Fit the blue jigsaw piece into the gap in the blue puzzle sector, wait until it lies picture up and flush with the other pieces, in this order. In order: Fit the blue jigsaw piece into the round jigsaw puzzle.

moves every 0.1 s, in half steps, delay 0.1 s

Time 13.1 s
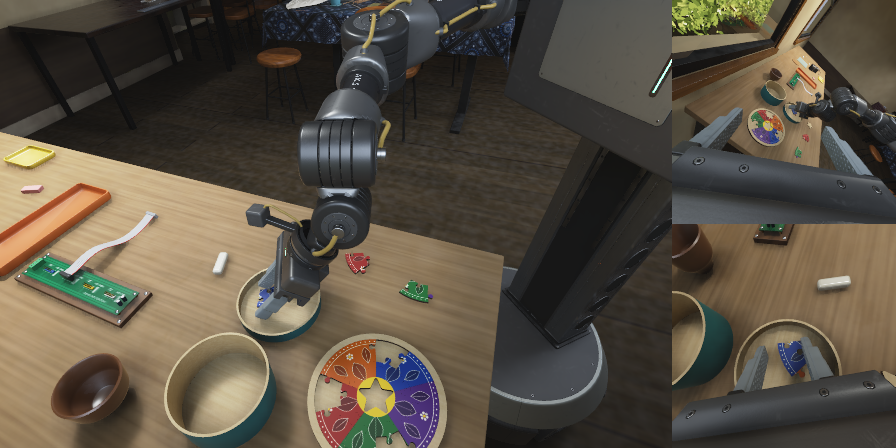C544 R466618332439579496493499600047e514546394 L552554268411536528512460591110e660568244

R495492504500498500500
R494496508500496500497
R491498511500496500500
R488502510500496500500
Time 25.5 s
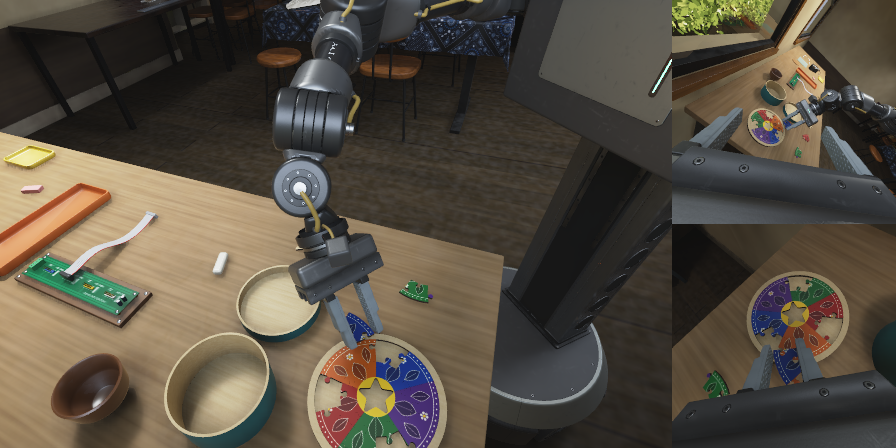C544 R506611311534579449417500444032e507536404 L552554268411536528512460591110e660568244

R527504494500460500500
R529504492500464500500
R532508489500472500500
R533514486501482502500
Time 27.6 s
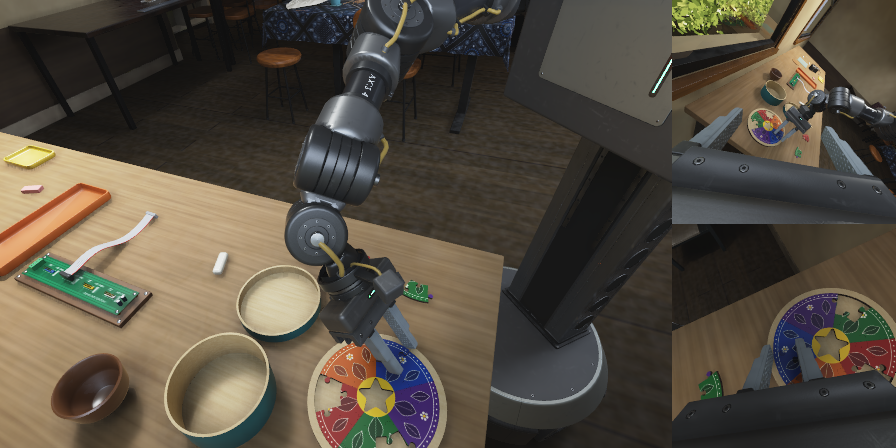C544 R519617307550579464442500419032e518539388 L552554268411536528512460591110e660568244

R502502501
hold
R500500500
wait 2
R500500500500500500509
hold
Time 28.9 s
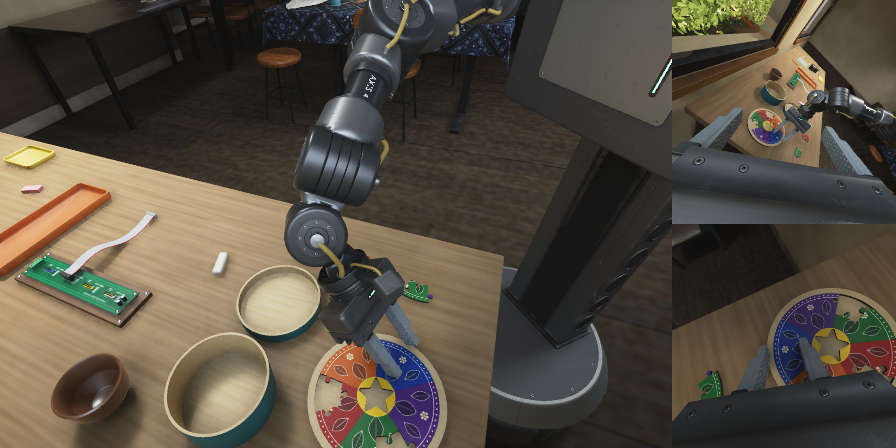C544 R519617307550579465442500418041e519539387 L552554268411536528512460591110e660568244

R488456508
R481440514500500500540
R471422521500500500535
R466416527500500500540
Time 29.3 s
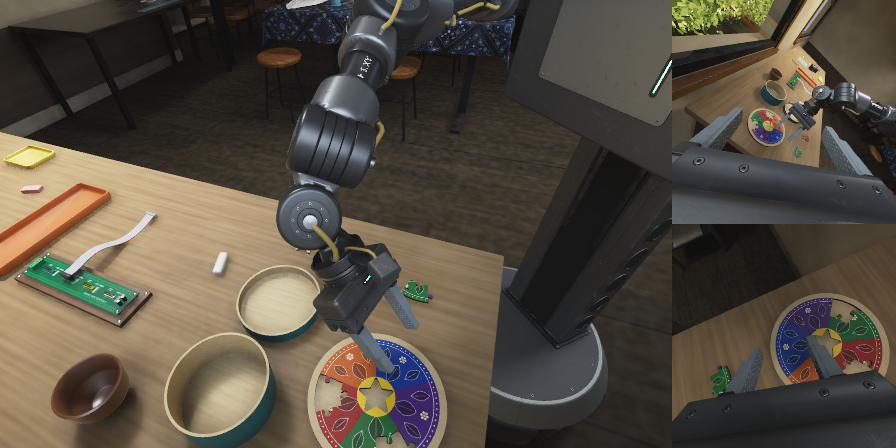C544 R517609308550579465442500418068e516534390 L552554268411536528512460591110e660568244

R462420528500500500527
R467432524
R476450517
R485466513
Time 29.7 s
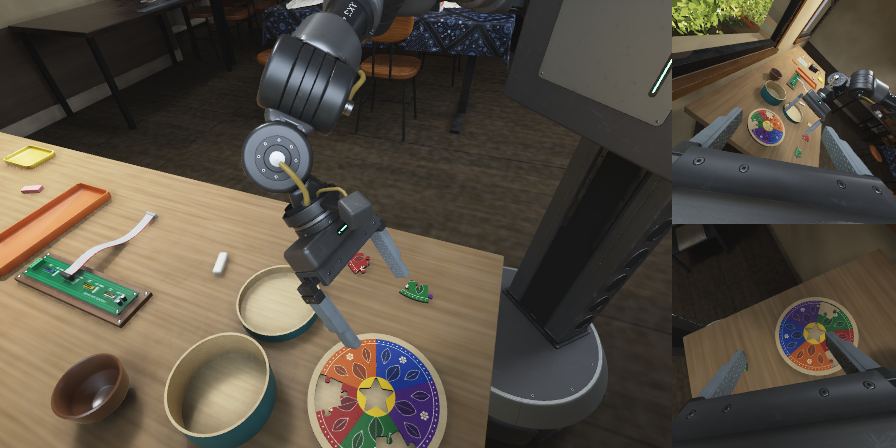C544 R510594313550579464442500418110e513523395 L552554268411536528512460591110e660568244

R492482507
R497494503
hold
hold
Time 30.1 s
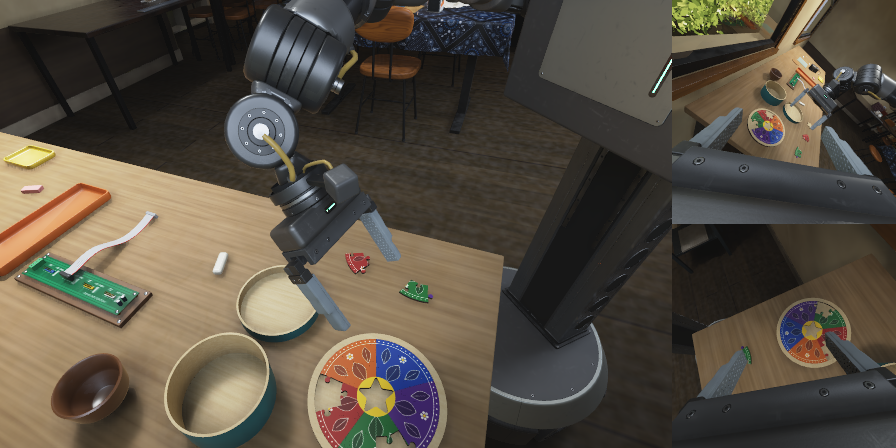C544 R508589315550579465442500418110e513520396 L552554268411536528512460591110e660568244

hold
hold
hold
hold
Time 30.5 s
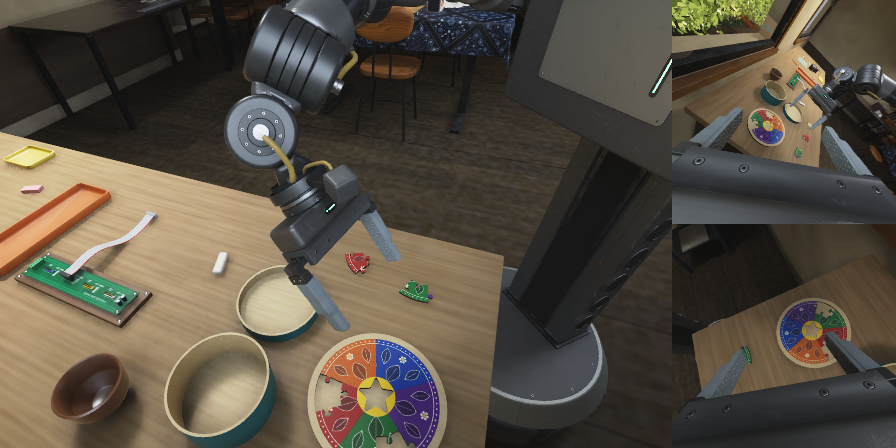C544 R508589315550579465442500418110e513520396 L552554268411536528512460591110e660568244

hold
hold
hold
hold
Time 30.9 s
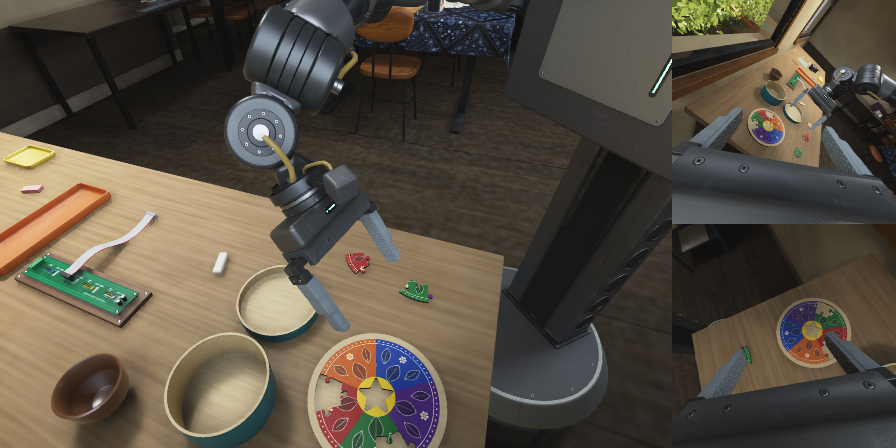C544 R508589315550579465442500418110e513520396 L552554268411536528512460591110e660568244

hold
hold
hold
hold
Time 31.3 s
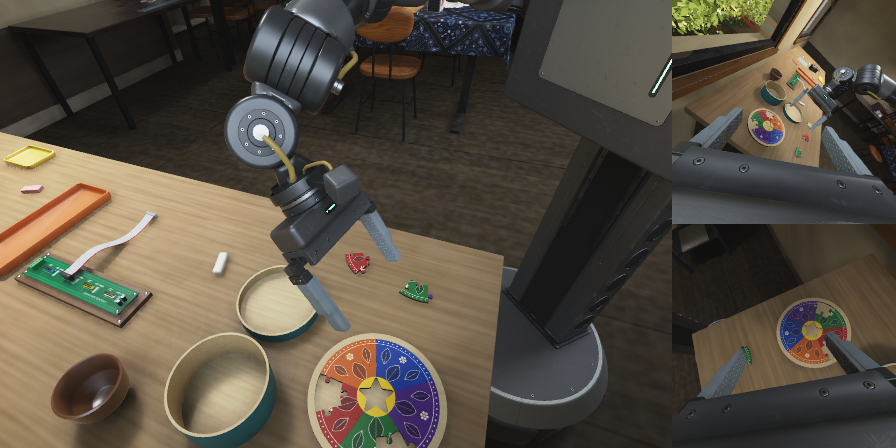C544 R508589315550579465442500418110e513520396 L552554268411536528512460591110e660568244

done
